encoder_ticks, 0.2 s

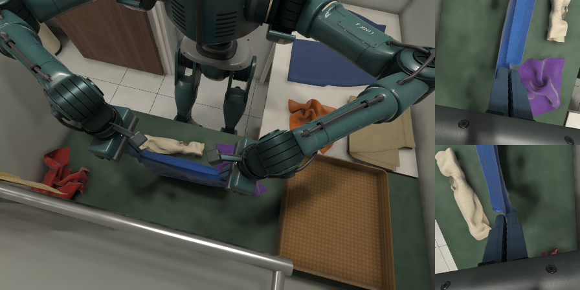R joints 96 30 -89 93 96 -85 -28, 492 -76 1034, 6 15 -99, 100 2 7, 2. L joints 106 49 -105 100 111 -69 -43, 485 164 1030, 6 -34 -94, -100 -1 -6, 2. Torso joints 414. Base. Camera 603 151 1530, -35 -5 -93, -26 96 5
3139,2386,1038,3107,3137,1084,1729,2,3254,2600,856,3180,3312,1267,1559,2,414,0,0,2048

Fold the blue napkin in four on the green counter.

3122,2369,1027,3063,3112,1097,1700,6,3234,2580,846,3139,3298,1283,1532,0,414,0,0,2048
